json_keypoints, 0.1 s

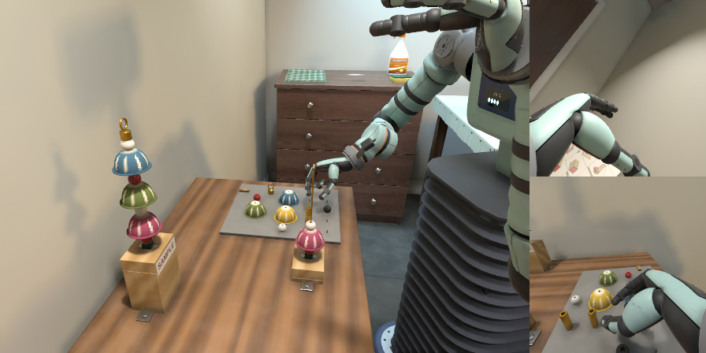R 458 -111 63, 49 57 -66, 75 -66 0, 10, tips 13 23 104, 13 56 105, 5 36 63. L 546 315 475, 94 -35 1, -33 -88 -34, 81, tips 13 10 103, 18 -89 104, 3 -90 105. Base. Camera 690 601 483, -13 -88 -45, -99 16 -1
{"right": {"points": [398.4, -179.3, 141.9, 446.1, -101.4, 62.6, 469.0, -121.4, 62.5], "thumb": [12.8, 23.0, 104.2], "index": [13.3, 55.6, 105.3], "middle": [5.3, 36.4, 62.7]}, "left": {"points": [433.4, 356.8, 474.6, 529.1, 270.3, 458.1, 562.2, 358.8, 492.5], "thumb": [12.7, 10.3, 103.3], "index": [17.8, -89.0, 104.3], "middle": [3.4, -89.5, 105.3]}, "base": [0.0, 0.0, 0.000]}

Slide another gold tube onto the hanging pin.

{"right": {"points": [400.6, -177.2, 139.4, 448.1, -99.2, 60.1, 471.2, -119.4, 60.0], "thumb": [12.9, 22.6, 104.3], "index": [13.2, 55.8, 105.4], "middle": [5.3, 36.3, 63.1]}, "left": {"points": [433.3, 356.8, 474.5, 529.0, 270.2, 458.0, 562.1, 358.7, 492.5], "thumb": [12.7, 10.2, 103.3], "middle": [3.4, -89.4, 105.3]}, "base": [-0.1, -0.1, 0.000]}
